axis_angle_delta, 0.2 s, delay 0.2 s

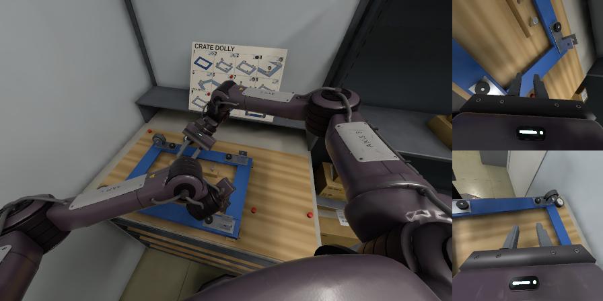R 552 -21 173, -24 72 -64, 69 60 41, 36. L 401 -114 113, 45 -35 -82, 20 -86 47, 25. Base. Camera 132 -28 642, 63 -23 -74, -34 -94 0

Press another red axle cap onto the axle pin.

right position: 0.0 0.0 0.0
left position: -3.1 -5.1 -1.9; rotation: 0.44 -0.19 -0.88 29.5
base: 0.0 0.0 0.0
